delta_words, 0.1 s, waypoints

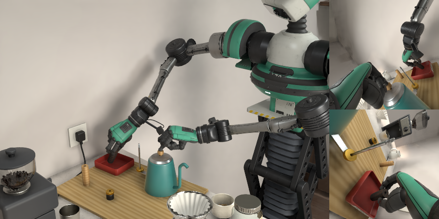R -205 726 1414, -42 85 32, -61 -1 -79, 19, tips 15 29 124, 24 62 125, 6 63 125, -10 43 56, -22 42 51. L -16 639 1251, -65 76 4, 76 65 -5, 0, tips 21 -44 80, 17 -51 125, 6 -44 75, -10 -40 66, -22 -39 60. Base. Camera 811, 0 37 93, 100 1 0

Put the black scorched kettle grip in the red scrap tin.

R right 14 down 25 near 10 ccw 1 tipright 1 close 15t502510498i499495499m500497499r500500500l501499501 L down 7 near 1 tipaway 0t500499500i500503498m500500501r500500501l500500500 B500500500
